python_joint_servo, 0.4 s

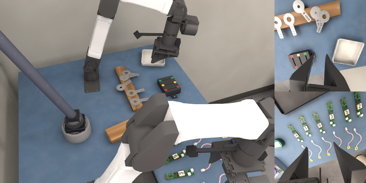R joints 0 25 74 82 89 2, 397 -293 121, -1 2 -100, 3 100 2, 75. L joints 9 20 87 82 89 -5, 339 259 104, -15 1 -99, 24 97 -2, 34. Camera 138 -543 740, 11 69 -71, 99 -16 0
right.servo_j([0.005, 0.441, 1.287, 1.424, 1.547, 0.037])
right.gripper.move(0.075)
left.servo_j([0.152, 0.350, 1.518, 1.428, 1.560, -0.089])
left.gripper.move(0.034)

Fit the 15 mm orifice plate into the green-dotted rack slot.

left.servo_j([0.250, 0.375, 1.683, 1.441, 1.575, -0.170])
